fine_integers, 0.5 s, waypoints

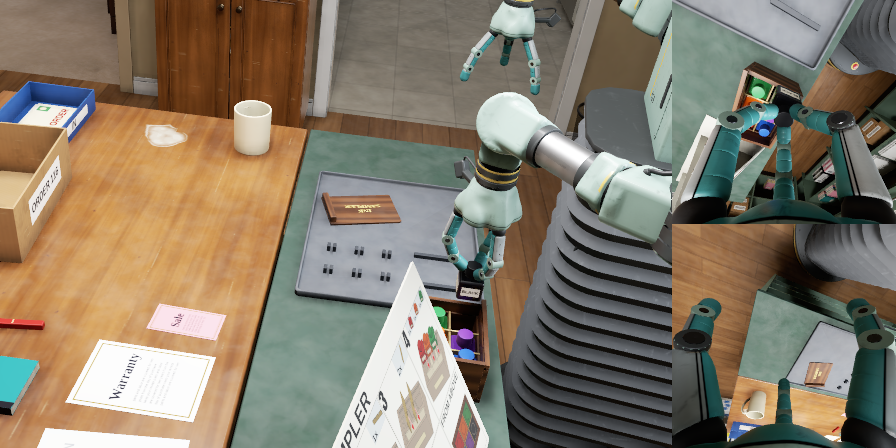R 379 -173 1021, 0 0 -100, 0 100 0, 142, tips 0 -82 147, 71 41 147, -71 41 147. L 360 407 948, 0 -1 -100, -45 -89 1, 17, tips 0 16 146, 14 -8 146, -15 -9 146. Base. Camera 394 1377 1635, 15 -81 -56, -96 -25 10
37914,-17264,102104,-46,-31392,3,14210,0,-8182,14668,7070,4081,14674,-7071,4081,14673,35978,40743,94788,30474,-7215,-13,1696,0,1603,14586,1398,-786,14615,-1497,-881,14599,0,0,0

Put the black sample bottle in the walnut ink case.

37962,-17292,102076,-44,-31390,10,14210,0,-8180,14669,7068,4079,14675,-7068,4079,14675,35483,42854,93814,30413,-7966,-10,221,0,-390,13464,-1074,662,12866,1015,527,12866,-6,-4,1
